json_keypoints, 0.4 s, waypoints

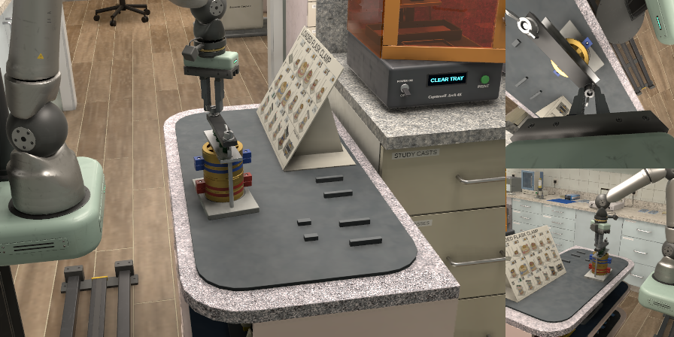R 401 120 204, 0 0 -100, -88 48 0, 17. Base. Camera 283 -1300 741, 13 89 -44, 99 -15 -3
{"arm": {"points": [400.7, 120.1, 324.0, 416.8, 111.4, 203.9, 384.2, 129.2, 204.0]}, "base": [0.0, 0.0, 0.000]}

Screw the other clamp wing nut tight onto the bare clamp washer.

{"arm": {"points": [400.4, 120.1, 324.1, 430.8, 96.7, 204.1, 369.7, 143.9, 204.2]}, "base": [0.0, -0.1, 0.000]}
